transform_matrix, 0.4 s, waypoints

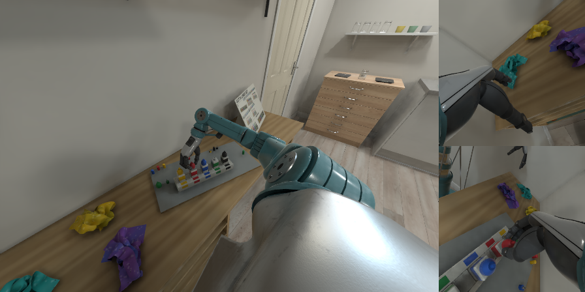R 457 -424 893, 0 0 -100, 26 97 0, 19, tips 15 29 124, 24 63 125, 6 64 126. L 374 179 914, -6 0 -100, -100 0 6, 96, tips 15 12 123, 21 -106 124, 4 -106 125. Base. Head -60 38. Camera 113 -75 1370, 39 -68 -61, -87 -50 0
right matrix: -0.966 0.259 0.004 0.457 0.259 0.966 -0.005 -0.424 -0.005 -0.003 -1.000 0.893; gripper: 0.019; thumb: 0.015 0.029 0.124; index: 0.024 0.063 0.125; middle: 0.006 0.064 0.126
left matrix: -0.001 -0.998 -0.061 0.374 -1.000 0.001 0.001 0.179 -0.001 0.061 -0.998 0.914; gripper: 0.096; thumb: 0.015 0.012 0.123; index: 0.021 -0.106 0.124; middle: 0.004 -0.106 0.125
base: 0.000 0.000 0.000
head: -1.048 0.662

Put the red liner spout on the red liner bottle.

right matrix: -0.827 0.562 0.004 0.456 0.562 0.827 -0.005 -0.424 -0.006 -0.002 -1.000 0.889; gripper: 0.003; thumb: 0.016 0.044 0.120; index: 0.023 0.058 0.123; middle: 0.006 0.055 0.121
left matrix: 0.000 -0.998 -0.055 0.374 -1.000 0.000 0.003 0.179 -0.003 0.055 -0.998 0.914
